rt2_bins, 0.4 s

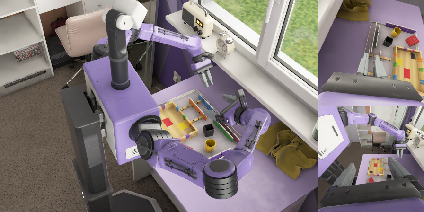R 382 -139 1185, -20 91 -37, 96 26 11, 94. L 588 209 912, 9 -67 -73, -99 -13 0, 19. Base. Camera -276 -964 2276, 31 61 -73, 90 -44 1

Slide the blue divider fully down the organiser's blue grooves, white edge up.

0 128 128 128 128 128 128 0 132 125 84 130 129 125 205 128 128 128
